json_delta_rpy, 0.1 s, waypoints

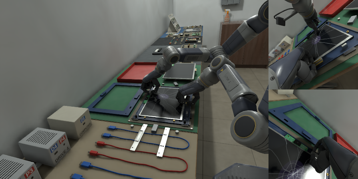R 607 -76 4, -1 0 -100, 100 0 -1, 0, tips 18 36 106, 18 58 108, 7 44 68, -10 40 61, -21 40 55. L 413 17 4, 9 0 -100, -100 1 -9, 0, tips 18 -37 106, 19 -58 108, 7 -43 70, -10 -41 62, -21 -40 56. Base. Camera 362 758 444, 34 -84 -42, -94 -33 -10

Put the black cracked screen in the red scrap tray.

{"right": {"position": {"x": 0.3, "y": -0.2, "z": -1.2}, "rotation": {"roll": 0.1, "pitch": 1.9, "yaw": 0.0}, "thumb": {"thumb_x": 5.1, "thumb_y": 29.5, "thumb_z": -25.2}, "index": {"index_x": 7.9, "index_y": -30.2, "index_z": -27.3}, "middle": {"middle_x": 0.0, "middle_y": 0.0, "middle_z": -4.0}, "ring": {"ring_x": 0.0, "ring_y": 1.0, "ring_z": -3.9}, "little": {"little_x": -0.1, "little_y": 0.0, "little_z": -2.6}}, "left": {"position": {"x": 1.1, "y": 0.2, "z": 8.5}, "rotation": {"roll": -0.4, "pitch": 2.2, "yaw": 0.1}, "thumb": {"thumb_x": 5.2, "thumb_y": -29.6, "thumb_z": -26.5}, "index": {"index_x": 8.2, "index_y": 30.0, "index_z": -26.6}, "middle": {"middle_x": 0.0, "middle_y": 0.0, "middle_z": -3.0}, "ring": {"ring_x": 0.0, "ring_y": 0.0, "ring_z": -2.2}, "little": {"little_x": -0.1, "little_y": 0.5, "little_z": -1.4}}, "base": {"forward": 0.4, "left": -0.1, "turn_left": 0.0}}
